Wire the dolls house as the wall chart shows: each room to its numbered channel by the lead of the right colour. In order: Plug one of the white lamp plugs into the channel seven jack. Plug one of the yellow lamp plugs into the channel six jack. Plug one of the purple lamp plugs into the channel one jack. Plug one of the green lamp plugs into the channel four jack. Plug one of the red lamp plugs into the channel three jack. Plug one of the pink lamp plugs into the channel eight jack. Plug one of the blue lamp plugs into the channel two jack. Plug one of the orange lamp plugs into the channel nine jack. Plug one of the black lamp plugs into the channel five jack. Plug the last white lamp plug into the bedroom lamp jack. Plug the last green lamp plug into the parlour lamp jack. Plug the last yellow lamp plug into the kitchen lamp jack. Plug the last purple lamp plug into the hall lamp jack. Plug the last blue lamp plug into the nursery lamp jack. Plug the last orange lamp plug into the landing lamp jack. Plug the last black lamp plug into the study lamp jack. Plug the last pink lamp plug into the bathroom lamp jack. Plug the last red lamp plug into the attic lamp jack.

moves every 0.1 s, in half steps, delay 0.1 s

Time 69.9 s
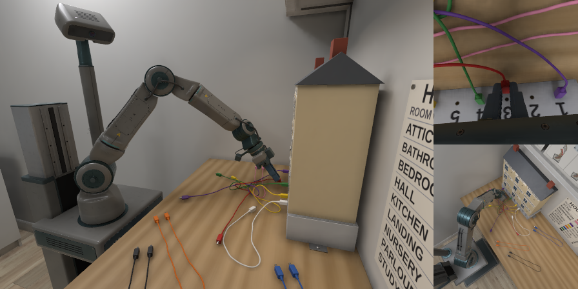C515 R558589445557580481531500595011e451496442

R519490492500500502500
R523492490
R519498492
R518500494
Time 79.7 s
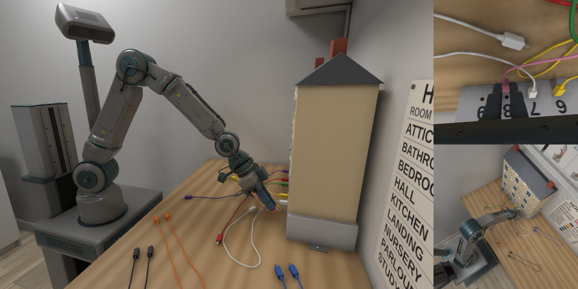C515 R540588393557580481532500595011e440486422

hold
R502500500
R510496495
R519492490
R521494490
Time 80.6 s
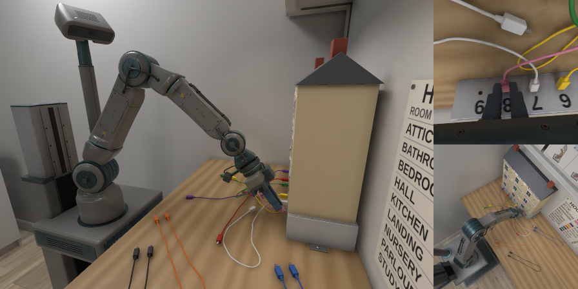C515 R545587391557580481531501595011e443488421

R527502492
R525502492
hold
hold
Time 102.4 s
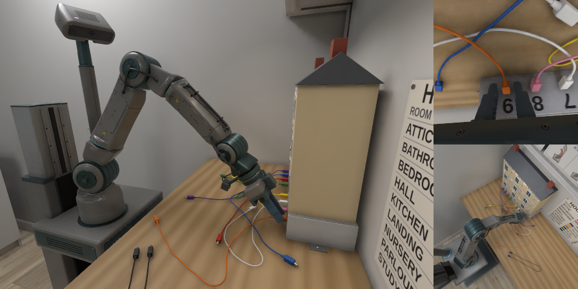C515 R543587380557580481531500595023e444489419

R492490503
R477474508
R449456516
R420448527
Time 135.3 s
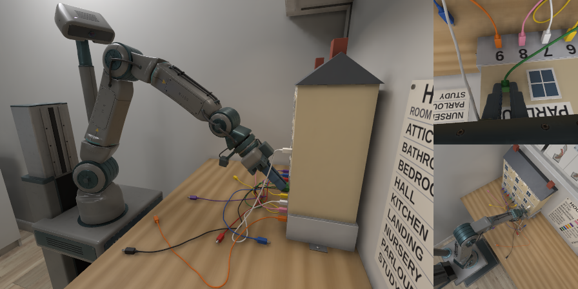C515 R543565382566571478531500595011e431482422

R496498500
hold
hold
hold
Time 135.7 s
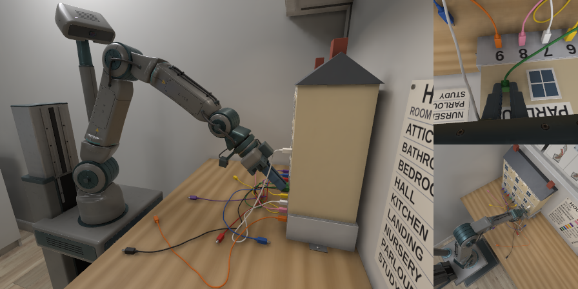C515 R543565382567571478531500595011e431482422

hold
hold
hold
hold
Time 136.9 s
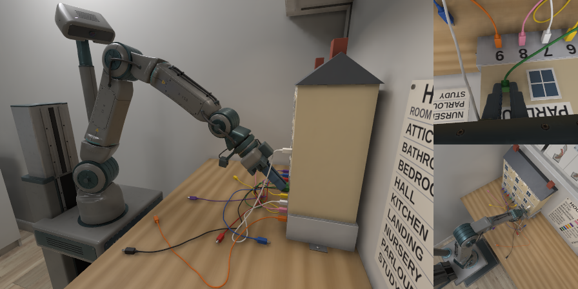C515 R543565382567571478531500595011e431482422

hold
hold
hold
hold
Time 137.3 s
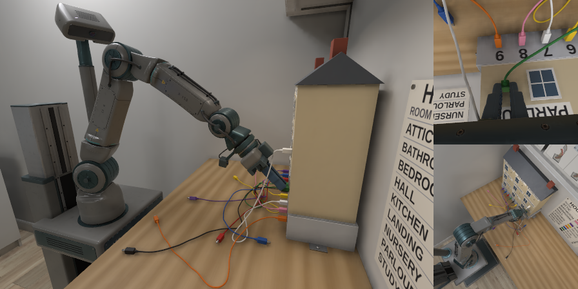C515 R543565382567571478531500595011e431482422

hold
hold
hold
hold
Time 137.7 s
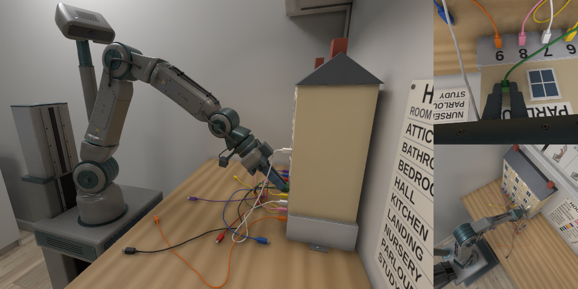C515 R543565382567571478531500595011e431482422

hold
hold
hold
hold
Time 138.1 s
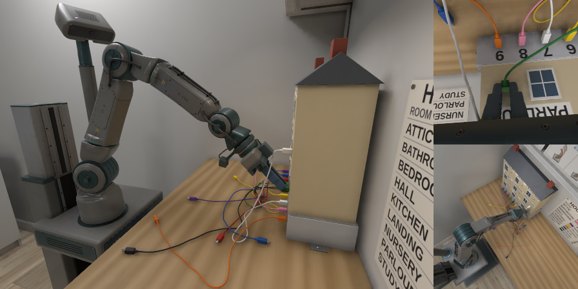C515 R543565382567571478531500595011e431482422

hold
hold
hold
hold
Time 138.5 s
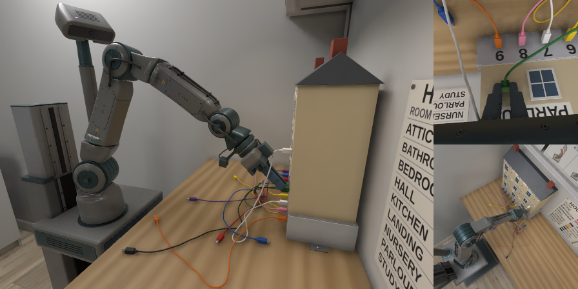C515 R543565382567571478531500595011e431482422

hold
hold
hold
R496498500500500500512
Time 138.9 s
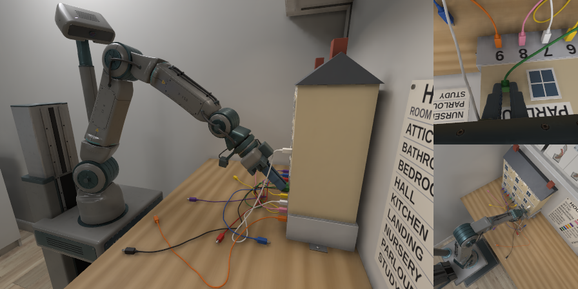C515 R543565382567571478531500595011e431482422

hold
hold
hold
R492496503
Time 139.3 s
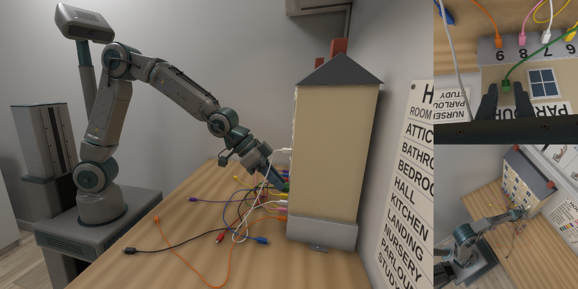C515 R543565382567571478531500595023e431482422

R477480508
R451472516
R418476527
R399492541500494502500
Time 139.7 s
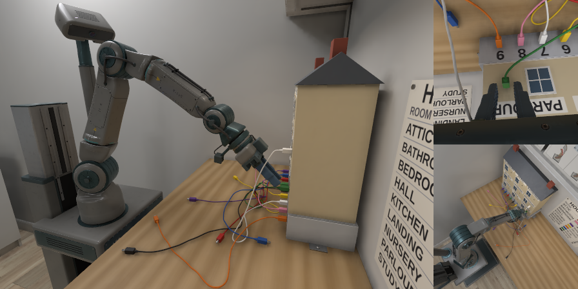C515 R538562384567571478531500595023e425480423

R404504554500480504500
R429512558501468506500
R464512551501462506500
R492508547503462506500
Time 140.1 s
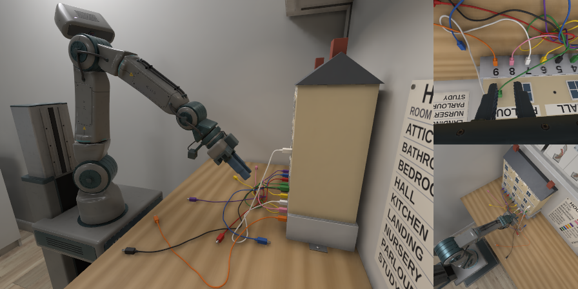C515 R520562394568572486520500598023e407475422

R506508544502460504500
R508508551500452504500
R507510562499442506500
R506510568499436506500
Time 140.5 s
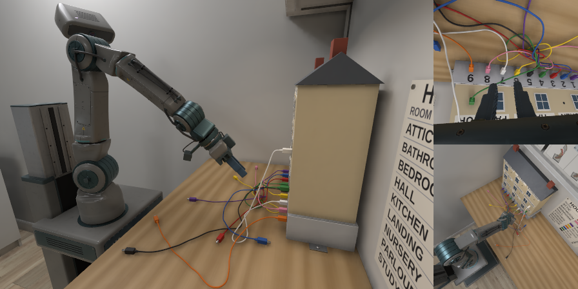C515 R519563403566574506491500600023e407475421

R504512568499436506500
R502512566499436506500e547510506
R500512568497436506500
R502512566495436506500
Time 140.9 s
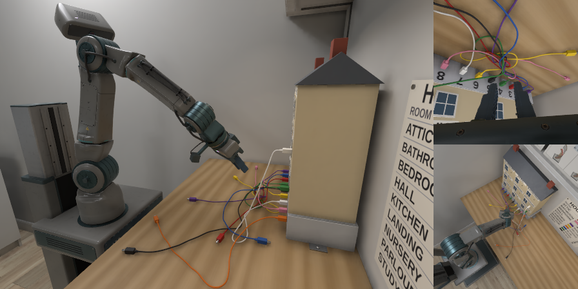C515 R520566417554578532448500586023e416477421

R499512562495438506500
R499512560494438505500
R500512564496436504500
R499512562494436503500
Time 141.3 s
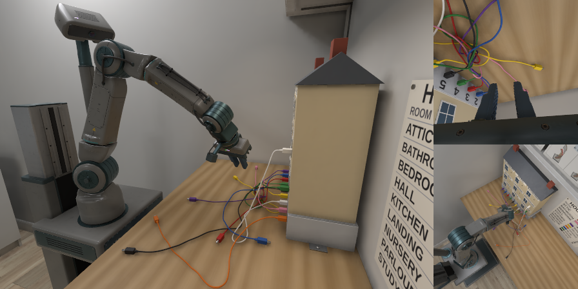C515 R520568430532581549416500554023e426480423

R499512560494438503500
R499512558494438501500
R499512556494438501500
R501512556494436501500
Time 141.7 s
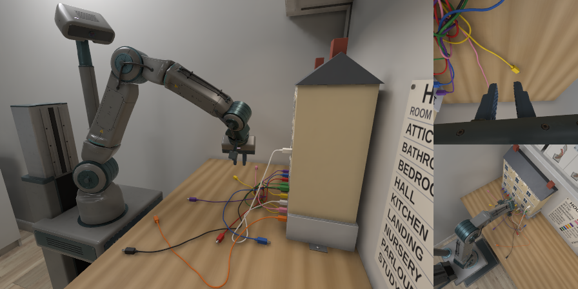C515 R520571443507584554401500512023e437485424

R499512554494438499500e551530528
R500524548494444499500
R500536542494452499500
R500546526496470498500
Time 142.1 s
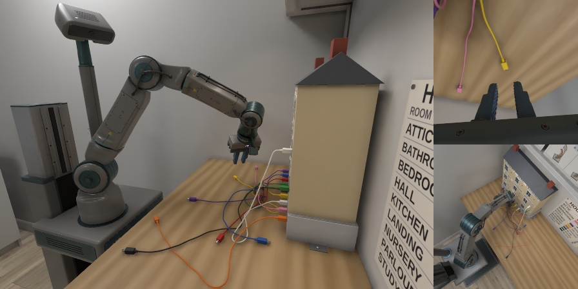C515 R520574454485587548405500469023e447491429

R501546512500486498500
R498530502500496500500
R500514500
hold
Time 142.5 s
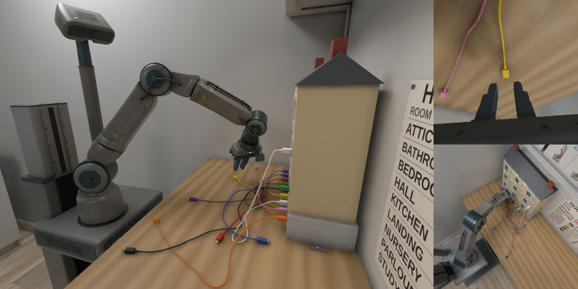C515 R520582457478587543410500455023e453495431

hold
R496514504
R493528511500502500500
R491542515500504500500
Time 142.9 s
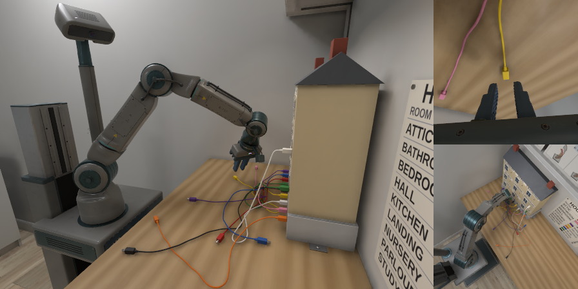C515 R520584458478588543410500456023e453495431

R491544517
R491538515500502500500
R495528512
R497514506
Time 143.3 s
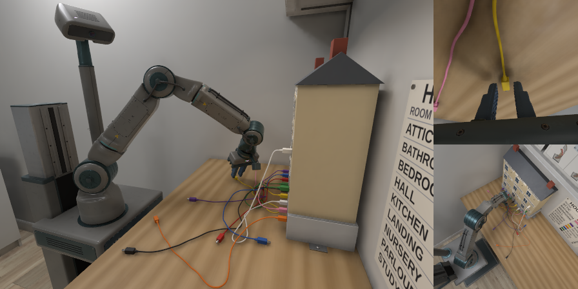C515 R518592461479587544410500457023e455497432

hold
hold
R500498498500500500477
hold
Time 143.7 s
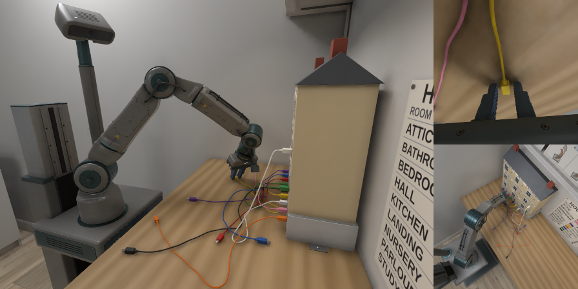C515 R518594462479587544410500457023e455497433

hold
R500500500
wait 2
R503476494
R505452490500502500500
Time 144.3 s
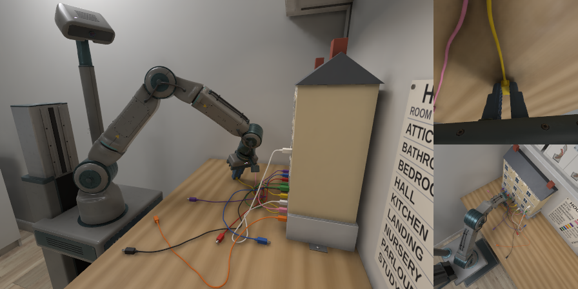C515 R518594462479587544410500457011e455497433

R505432486500514500500
R501430490500526500500
R496450498500544500500e446462503
R489476507500556500500
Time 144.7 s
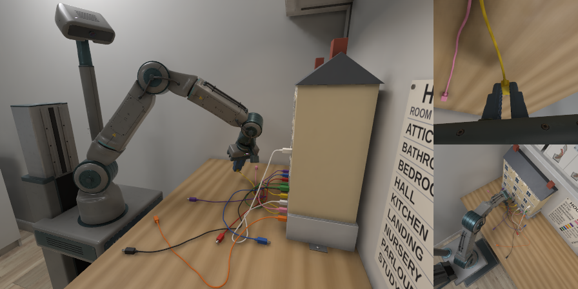C515 R519582460483588545406500466011e449492431

R485492511500562500500
R485492509500564500500
R487490509500564500500
R485492511500564500500
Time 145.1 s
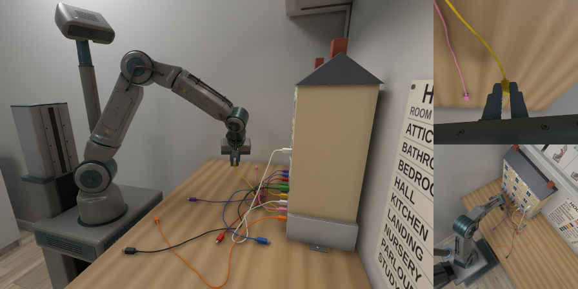C515 R516579461504587549400500508011e437485432

R485492509498564500500
R485492507498564500500
R486492505500564500500
R488492505500564500500
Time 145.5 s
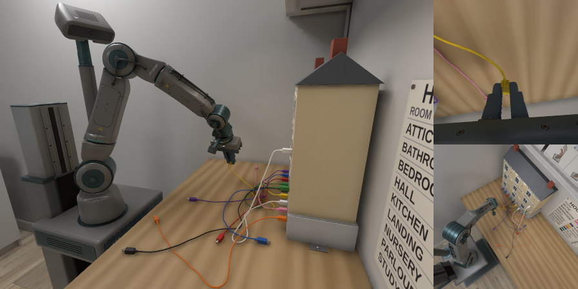C515 R513577463525587542414500551011e424480432

R494490503500564500500
R500490500498564500500
R508490497500564500500
R518488494500566500500
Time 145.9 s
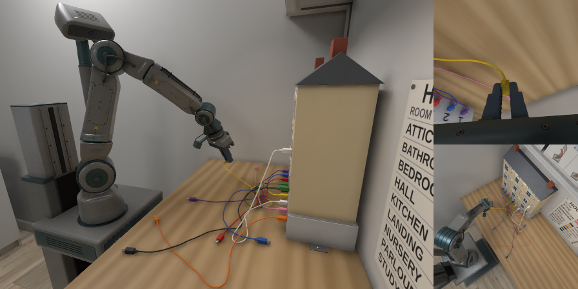C515 R512575464541587527445500584011e415477433

R531486491500566500500
R549484486500566500500e515514557
R572482478500564500500e536524571
R594480472500560500500
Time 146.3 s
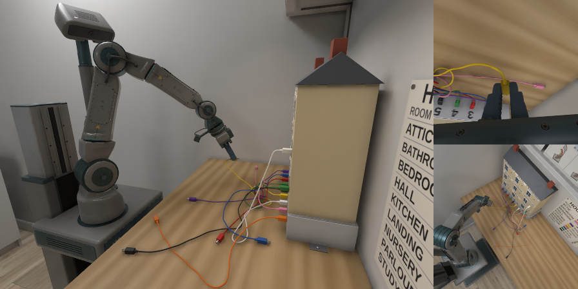C515 R518572462548587506488500599011e415478440

R615480466500552500500
R623482463500540500500
R619486466500526498500
R610492466500514498500
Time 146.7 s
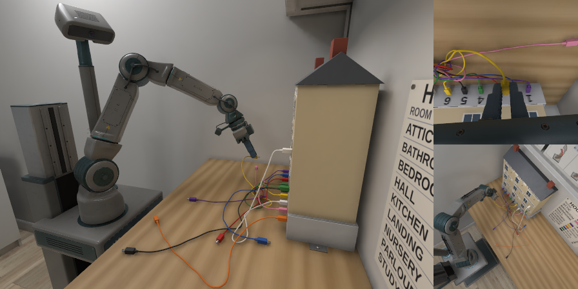C515 R540568456547588488524500597011e430487454

R584496473500506498500
R559498481
R529498491
hold
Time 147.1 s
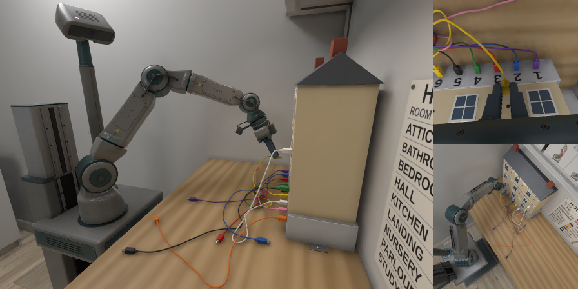C515 R558567450546587485531500595011e445496456

R502500500
hold
R502498498
R510492495
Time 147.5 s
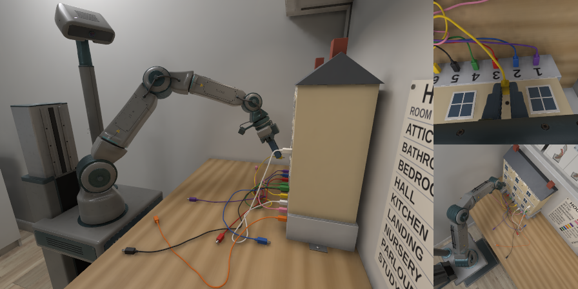C515 R559567450547587485531500595011e446496456

R519488492
R523494490
R521498492
R518500494
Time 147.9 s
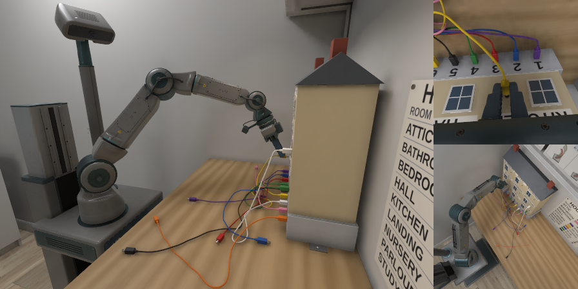C515 R563565448546587485531500595011e449498455

R518500494
R522500494
R525500492
R524500494
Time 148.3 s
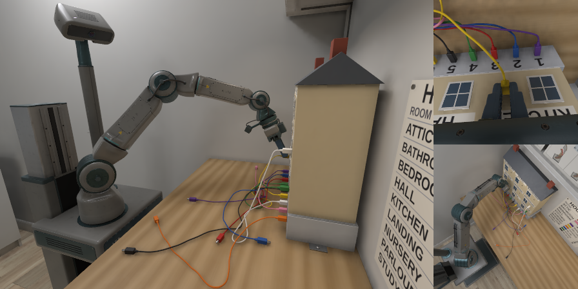C515 R565565448545588485531501595011e452500454

hold
R516500497500500496500
hold
hold
R506500499
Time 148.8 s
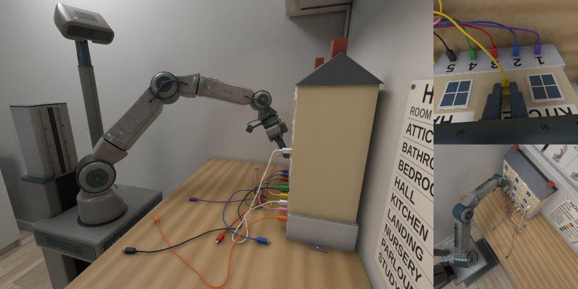C515 R566565447544588485531501595011e453502454

R498500502
R496500502
R496500500
hold
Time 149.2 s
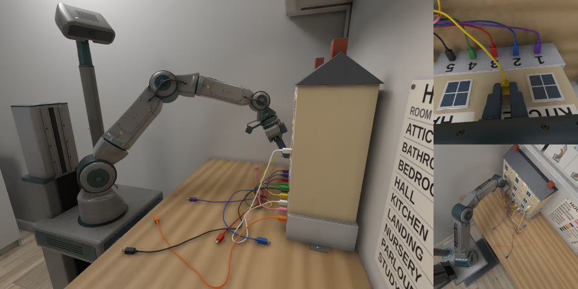C515 R566565447546587485531500595011e452500454

hold
R496500500500500502512
hold
hold
R500498500
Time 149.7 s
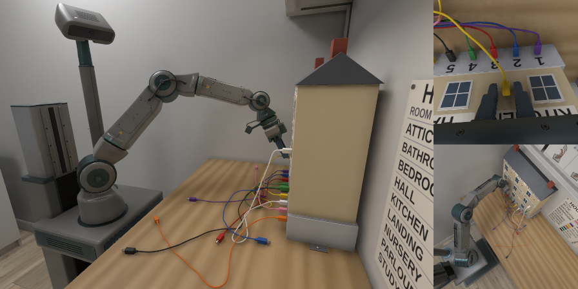C515 R566566447546587485531500595023e452500454

R494488501
R482472504
R453468514
R418480527
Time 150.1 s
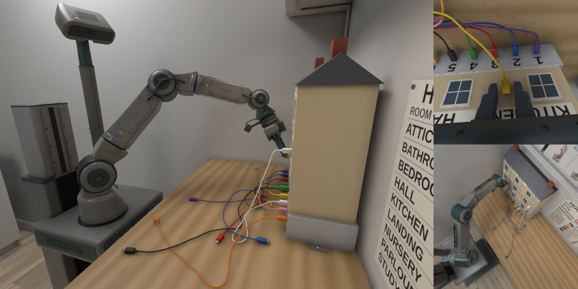C515 R564563448546588485531500595023e450499454

R394496533500496500500
R388506528500484498500e400442487
R405510512500470498500
R433510496502454498500
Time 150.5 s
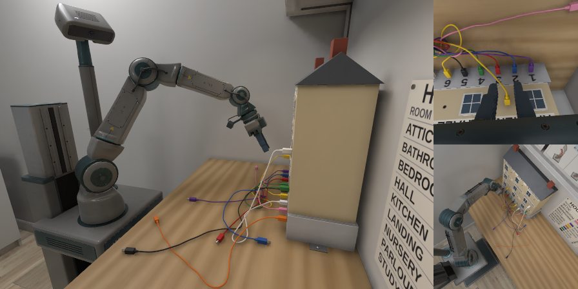C515 R545561454547587487526500596023e433488453

R458510484502444500500
R468508479504440500500
R466506481504438498500
R466506481504438498500
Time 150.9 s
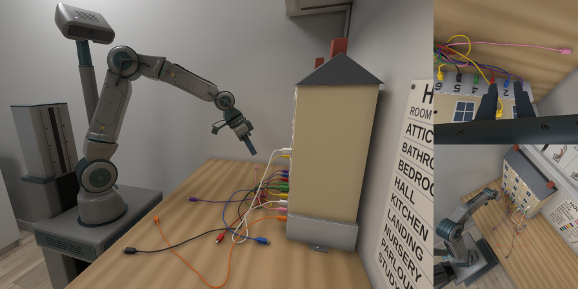C515 R534564452550587506490498600023e424481439

R464508479504438498500
R464508479504438500500
R462508479504438500500
R462508479504438500500
